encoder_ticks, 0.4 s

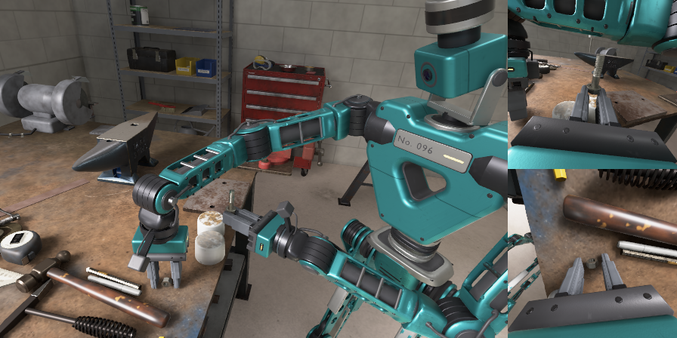R joints 79 18 -75 44 -105 90 -34, 614 -189 17, 0 1 -100, 86 -51 -1, 34. L joints 24 -3 -49 93 -128 22 -35, 445 -214 102, 42 -91 3, -91 -42 -3, 17. Torso joints 196. Camera 737 263 518, -52 -72 -46, -83 56 6
2943,2249,1191,2554,853,3073,1663,34,2318,2019,1490,3106,596,2296,1655,17,196

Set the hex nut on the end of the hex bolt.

2940,2247,1190,2550,851,3068,1662,0,2316,2024,1488,3109,601,2293,1652,0,196
